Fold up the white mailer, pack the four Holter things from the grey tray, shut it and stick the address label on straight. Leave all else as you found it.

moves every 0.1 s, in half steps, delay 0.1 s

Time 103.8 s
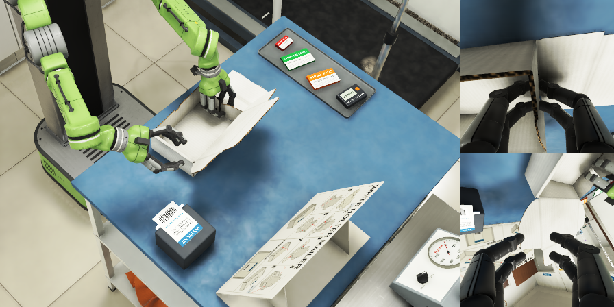C557 R492845467588547511508464593040t518472647i518528647m482528647r482472647e403818530 L522888533523595478570499571000t519507640i518493643m482494640r482508640e468832613

R545528469498496492500
R558538459497494490500
R556536464496496491500
R550522498
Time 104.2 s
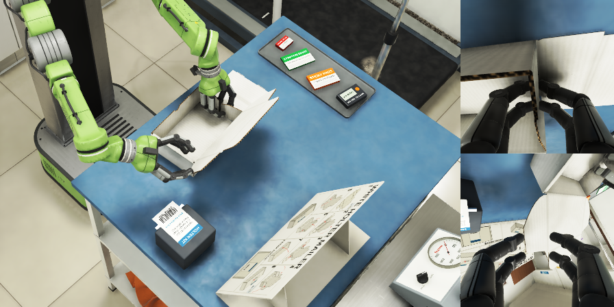C557 R499850462590543513503464593040t518472647i518528647m482528647r482472647e408817522 L522888533523595478570499571000t519507640i518493643m482494640r482508640e468832613

R541508534496504500500 L493538517
R522496545488520508500
R506490539480538514500
R497488530477548518500
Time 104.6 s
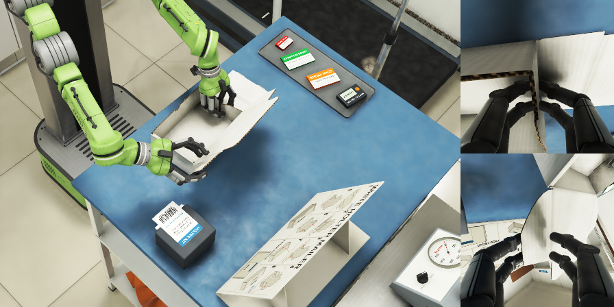C557 R507853464590543508507468595040t518472647i518528647m482528647r482472647e410818525 L522888533523595478570499571000t519507640i518494643m482494640r482508640e467832613

R499488525476550519500t501501500
R502490523476552519500
R505492524476550519500
R505490529478544515500m500499500
